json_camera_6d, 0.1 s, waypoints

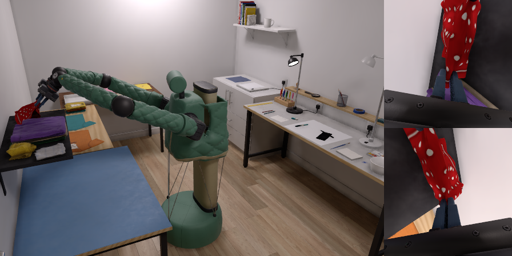R -974 -184 1939, -65 76 1, -64 -53 -55, 3. L -920 -136 1829, -65 76 1, 64 54 55, 10. Base. Camera 1065, 0 -92 -40
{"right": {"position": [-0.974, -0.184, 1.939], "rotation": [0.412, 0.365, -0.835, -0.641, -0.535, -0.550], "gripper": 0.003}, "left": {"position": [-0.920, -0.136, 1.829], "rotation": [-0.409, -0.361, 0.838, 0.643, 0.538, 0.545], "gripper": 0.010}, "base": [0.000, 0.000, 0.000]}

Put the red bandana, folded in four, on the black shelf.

{"right": {"position": [-0.959, -0.179, 1.949], "rotation": [0.413, 0.364, -0.835, -0.642, -0.534, -0.551], "gripper": 0.005}, "left": {"position": [-0.906, -0.130, 1.838], "rotation": [-0.409, -0.359, 0.839, 0.637, 0.545, 0.544], "gripper": 0.006}, "base": [0.000, 0.000, 0.000]}
